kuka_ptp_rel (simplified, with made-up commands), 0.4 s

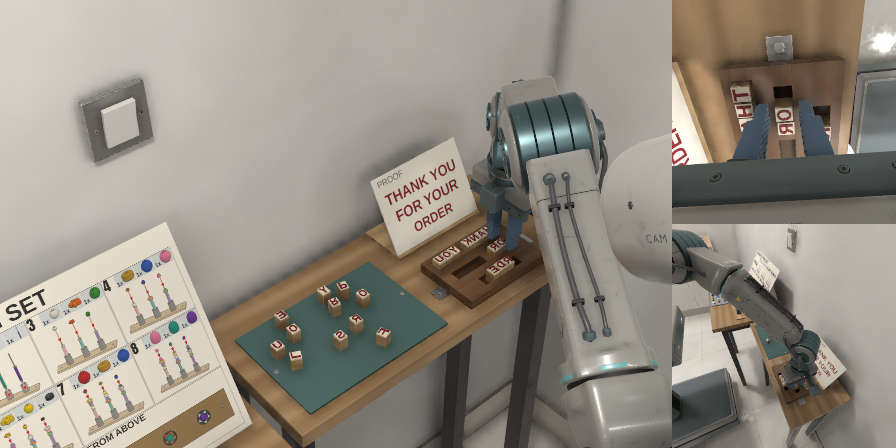R joints 32 59 -12 67 13 55 45, 569 -404 36, 0 0 -100, -100 1 0, 27. Torso joints 526. Base. Camera -171 533 1056, 59 -48 -64, -65 -76 -3

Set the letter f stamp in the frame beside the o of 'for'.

PTP_REL {A1 -3.15, A2 -6.94, A3 2.14, A4 10.16, A5 -2.64, A6 -3.65, A7 -0.07}
